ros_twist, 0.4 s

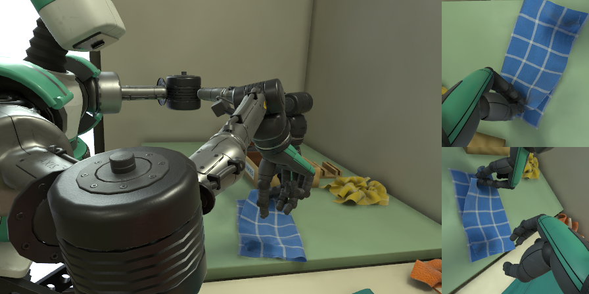R 495 -133 106, -10 -5 -99, 86 50 -11, 40, tips 15 19 124, 23 74 125, 7 74 125, -10 40 66, -21 39 60. L 548 60 59, -45 49 -75, -51 55 66, 0, tips 15 -40 126, 24 -50 126, 6 -51 127, -10 -43 56, -22 -41 51. Base. Camera 261 -689 377, 22 94 -26, 98 -21 4

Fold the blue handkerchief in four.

right_twist: {linear: {x: 0.000, y: 0.000, z: 0.000}, angular: {x: 0.00, y: 0.00, z: 0.00}}
right_gripper: {position: 0.040}
right_thumb: {thumb_x: 0.000, thumb_y: 0.000, thumb_z: 0.000}
right_index: {index_x: 0.000, index_y: 0.000, index_z: 0.000}
right_middle: {middle_x: 0.000, middle_y: 0.000, middle_z: 0.000}
right_ring: {ring_x: 0.000, ring_y: 0.000, ring_z: 0.000}
right_little: {little_x: 0.000, little_y: 0.000, little_z: 0.000}
left_twist: {linear: {x: -0.014, y: 0.012, z: -0.017}, angular: {x: 0.01, y: 0.00, z: 0.00}}
left_gripper: {position: 0.000}
left_thumb: {thumb_x: 0.000, thumb_y: 0.000, thumb_z: 0.000}
left_index: {index_x: 0.000, index_y: 0.000, index_z: 0.000}
left_middle: {middle_x: 0.000, middle_y: 0.000, middle_z: 0.000}
left_ring: {ring_x: 0.000, ring_y: 0.000, ring_z: 0.000}
left_little: {little_x: 0.000, little_y: 0.000, little_z: 0.000}
cmd_vel: {linear: {x: 0.000, y: 0.000}, angular: {z: 0.000}}
